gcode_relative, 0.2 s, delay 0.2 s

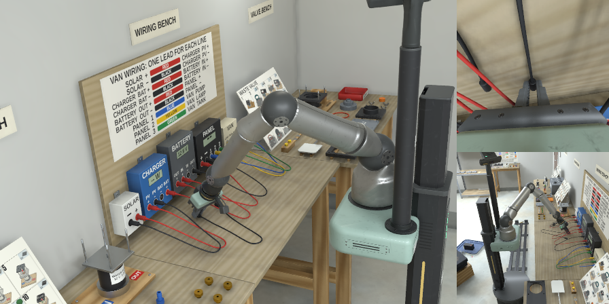R 619 143 16, 54 -19 -82, 34 94 0, 13. Base. Camera -273 1567 951, 43 -81 -39, -90 -44 -8

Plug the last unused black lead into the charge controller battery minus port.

G91 G1 X-34.5 Y12.2 Z8.1 A0.0 B0.0 C0.0 S0.0
